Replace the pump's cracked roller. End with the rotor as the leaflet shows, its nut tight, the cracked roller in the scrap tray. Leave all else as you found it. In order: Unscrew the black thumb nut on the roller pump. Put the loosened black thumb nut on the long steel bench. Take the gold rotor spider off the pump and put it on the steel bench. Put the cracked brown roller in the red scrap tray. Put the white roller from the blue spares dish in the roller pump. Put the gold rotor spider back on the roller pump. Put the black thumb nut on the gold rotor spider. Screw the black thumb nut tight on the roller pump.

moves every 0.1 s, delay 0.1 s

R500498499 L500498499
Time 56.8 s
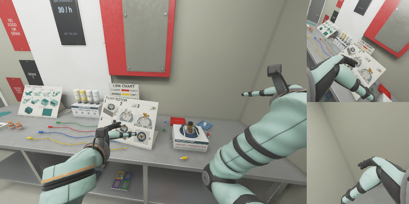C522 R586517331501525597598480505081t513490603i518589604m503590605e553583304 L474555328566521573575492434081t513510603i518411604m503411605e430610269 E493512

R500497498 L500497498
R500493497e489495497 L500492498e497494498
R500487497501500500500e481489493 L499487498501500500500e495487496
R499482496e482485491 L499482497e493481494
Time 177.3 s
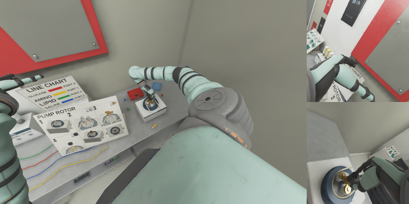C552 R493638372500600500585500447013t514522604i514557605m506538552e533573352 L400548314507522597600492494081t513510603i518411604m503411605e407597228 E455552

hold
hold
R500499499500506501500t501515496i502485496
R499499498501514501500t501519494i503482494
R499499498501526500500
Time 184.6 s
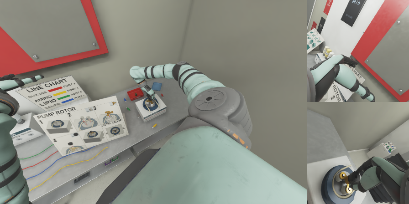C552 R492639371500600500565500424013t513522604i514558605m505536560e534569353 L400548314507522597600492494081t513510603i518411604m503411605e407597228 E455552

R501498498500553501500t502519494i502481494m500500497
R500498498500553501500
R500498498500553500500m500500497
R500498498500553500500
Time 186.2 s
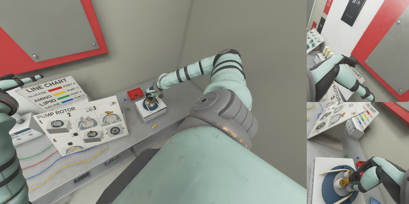C552 R492639371501600498412502548013t510522604i513557605m505538553e574558345 L400548314507522597600492494081t513510603i518411604m503411605e407597227 E455552

R500498498502548500500t506520494
R499498498502553499500
R499498498501554499500
R500498498501551499500e471537499
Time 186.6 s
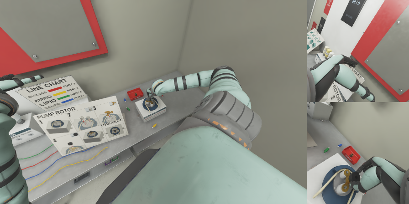C552 R492639372500600499468501595013t512522604i513557605m505538553e569574343 L399548314507522597600492494081t513510603i518411604m503411605e407597228 E455552

R500498498501543499500
R499498498501531499500
R499498498500516499500
hold
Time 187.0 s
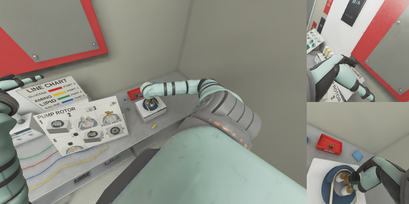C552 R492639372499600500523501597013t512522604i513557605m505538553e561584342 L400548314507522597600492494081t513510603i518411604m503411605e407597228 E455552

R499498498500501499500
hold
hold
R499498498500493499500t503513497i502488497
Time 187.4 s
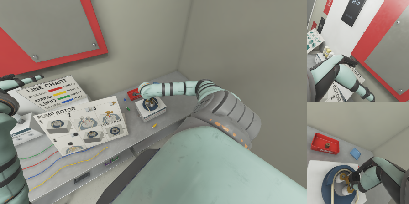C552 R492639372499600500526500597013t512522604i513557605m505538553e560584342 L399548314507522597600492494081t513510603i518411604m503411605e407597228 E455552

R499498498500485499500t500503499i500497499
R500498498499475499500t500499500i500501500
R500498498499465499500t500498500i500501500
R500498498500457500500t500498500i501502500
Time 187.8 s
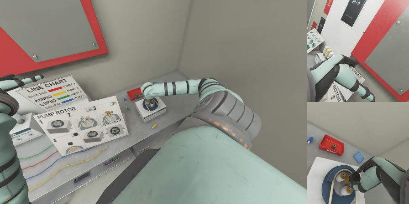C552 R492639372500600499497501600015t513521604i513559605m505538553e567578343 L399548314507522597600492494081t513510603i518411604m503411605e407597228 E455552

R501498498500451500500t499497500i500502500e524463502
R502499498499448500500t499497500i500503500
R502498498499449500500t499497500i500502500
R501498499499458501500t500497500m500499503
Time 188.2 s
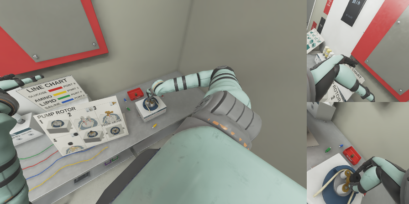C552 R492639371502600499430502572019t512517604i513561605m505538553e575562344 L400548314507521597600492494081t513510603i518411604m503411605e407597228 E455552

R500498500500466501500t501499500m500500505e493473509
R500498499500470501500m500500505
R501497500499472500500m500500505
R501497500500473500500m500500504
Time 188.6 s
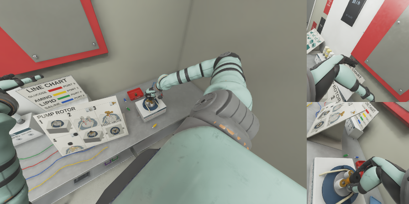C552 R492639371501600500404501528021t513516604i513562605m505537558e570552348 L399548314507522597600492494081t513510603i518411604m503411605e407597228 E455552

R500497499500473500500i500501500m500500504e499515499
R500498498499472500500m500500502
R500498498500465500500
R499498498500456500500
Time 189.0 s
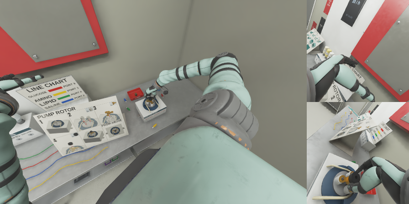C552 R492639372501600500401501485021t513516604i513563605m505537562e569559348 L400548314507522597600492494081t513510603i518411604m503411605e407597228 E455552

R499499498499451500500
R499499498500449500500
R499498498500449500500
R500498498500449499500
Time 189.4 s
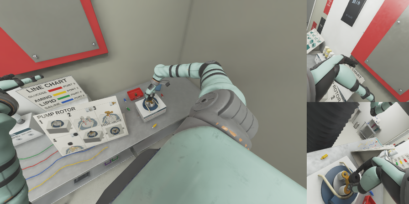C552 R492639371499600500438500422021t513516604i513563605m505537562e555568351 L399548314507522597600492494081t513510603i518411604m503411605e407597228 E455552

R500498499501449499500e455504509
R500498499501448499500
R500498499501448498500
R500498499502449498500
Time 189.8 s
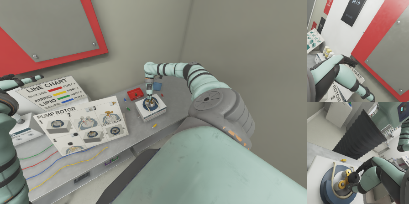C552 R492639371498600499511499401021t513516604i513563605m505537562e539570353 L400548314507522597600492494081t513510603i518411604m503411605e407597228 E455552

R501498499502449499500
R501498499502449499500e484497501
R500498499502449499500
R500497499501449499500
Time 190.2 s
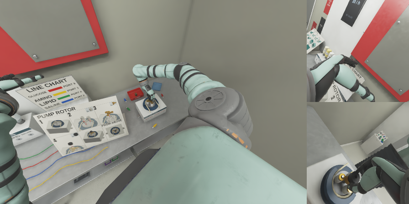C552 R493639371498600499578501437021t513516604i513563605m505537562e533569353 L400548314507522597600492494081t513510603i518411604m503411605e407597228 E455552

R500498499501455499500
R500499499501465499500
R500498499501478500500
hold
